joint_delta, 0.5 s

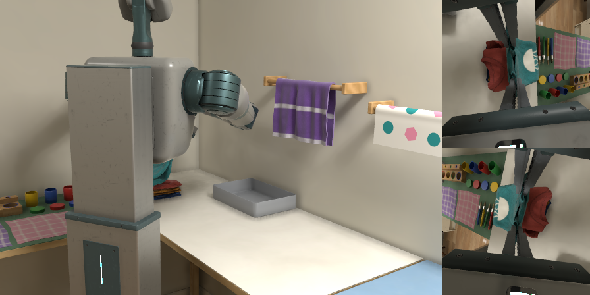R joints 73 -7 -75 59 92 -86 2, 576 219 170, -32 32 -89, 81 -41 -43, 6. L joints 84 34 -95 68 99 -105 -81, 626 317 171, -44 7 -89, -81 41 43, 6. Torso joints 748. Base. Camera -1204 -794 631, 90 39 -20, 40 -92 1

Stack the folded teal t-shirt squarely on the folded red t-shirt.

R477481513386514497399498 L471420488354484485436498 B500500500
